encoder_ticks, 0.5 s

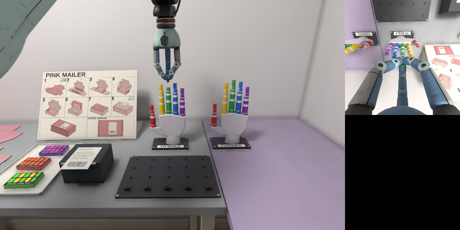R joints -10 33 63 -2 75 -78, 586 103 274, 1 0 -100, 3 100 0, 1, tips 0 -7 147, 7 4 147, -9 5 147. Torso joints 258. Base. Camera -16 -276 400, 80 48 -36, 51 -86 -3
1933,2426,2762,2030,2901,1160,1,0,-7,147,7,4,147,-9,5,147,258,0,0,2048

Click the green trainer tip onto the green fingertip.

1934,2433,2784,2030,2872,1143,0,0,0,143,-2,-1,142,0,0,142,258,0,0,2048
